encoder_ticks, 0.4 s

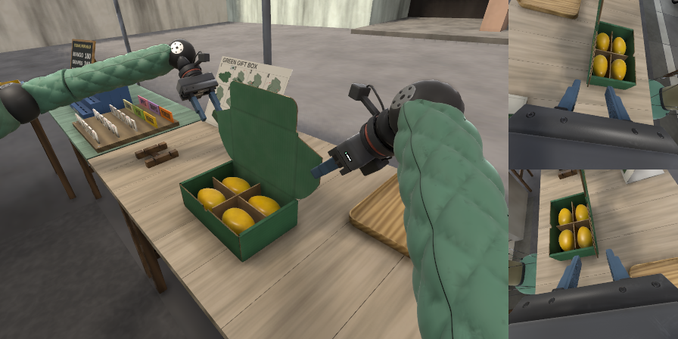R joints 96 44 -82 79 128 -76 -56, 911 -196 209, -1 70 -71, 100 2 0, 46. L joints 98 45 -86 77 133 -78 -62, 911 223 207, -4 -70 -71, -100 6 1, 46. Torso joints 458. Base. Camera 504 -481 513, 52 66 -53, 76 -64 -5
3138,2550,1118,2945,3507,1178,1407,46,3168,2562,1066,2922,3557,1160,1347,46,458,0,0,2048

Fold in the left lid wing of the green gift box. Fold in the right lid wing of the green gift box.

3128,2533,1107,2948,3500,1207,1410,46,3154,2544,1063,2923,3546,1184,1350,46,456,0,0,2048
